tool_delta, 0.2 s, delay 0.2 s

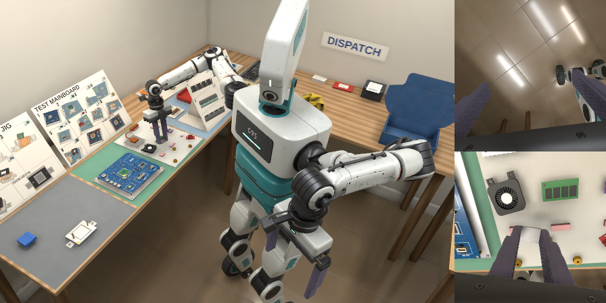R -249 1076 1358, 10 99 -14, 68 3 73, 29. L 181 731 471, 0 100 0, -54 0 84, 128. Base. Camera 1146, 3 64 77, 100 -5 0

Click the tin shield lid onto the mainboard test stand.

R476407507498512483472 L500500500 B500500500
